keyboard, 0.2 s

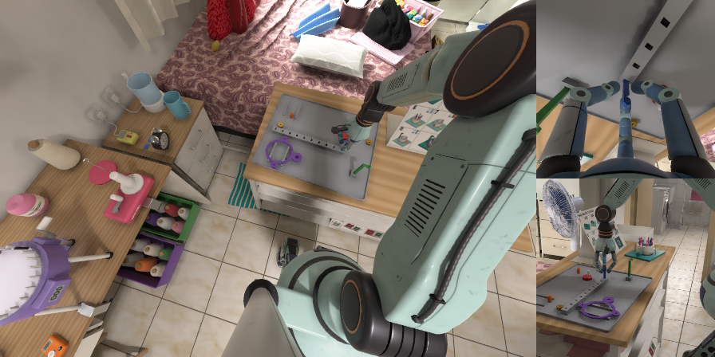R 319 635 398, -1 100 0, 35 0 94, 19, tips 0 -18 147, 15 9 147, -15 9 147. Base. Camera 704, 0 93 36, 100 0 0

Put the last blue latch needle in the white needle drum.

> x11 thumb 0 3 0 index -2 -2 0 middle 3 -1 0
